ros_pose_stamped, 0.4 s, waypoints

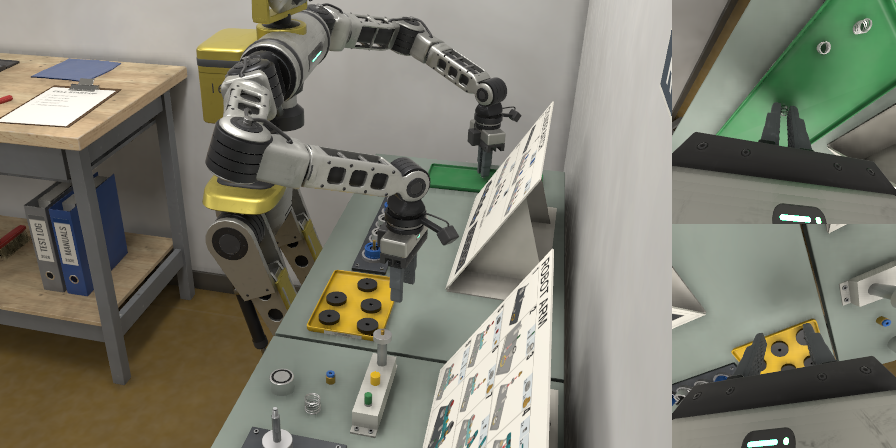R 353 -371 93, 0 0 -100, -23 -97 0, 52. L 473 293 28, 0 0 -100, 45 -89 0, 11. Base. Camera 476 -1458 821, -19 85 -48, 98 21 -1
right_pose: {position: {x: 0.3533, y: -0.3710, z: 0.0926}, orientation: {x: -0.994, y: 0.113, z: -0.001, w: 0.001}}
right_gripper: {position: 0.0522}
left_pose: {position: {x: 0.4734, y: 0.2934, z: 0.0276}, orientation: {x: 0.972, y: 0.233, z: 0.000, w: 0.002}}
left_gripper: {position: 0.0111}
base: {forward: 0.0000, left: 0.0000, turn_left: 0.000}

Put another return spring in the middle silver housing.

right_pose: {position: {x: 0.3532, y: -0.3710, z: 0.0927}, orientation: {x: -0.994, y: 0.113, z: -0.001, w: 0.001}}
left_pose: {position: {x: 0.4548, y: 0.2639, z: 0.0798}, orientation: {x: 0.972, y: 0.233, z: 0.001, w: 0.002}}
left_gripper: {position: 0.0084}
base: {forward: 0.0001, left: 0.0000, turn_left: 0.000}
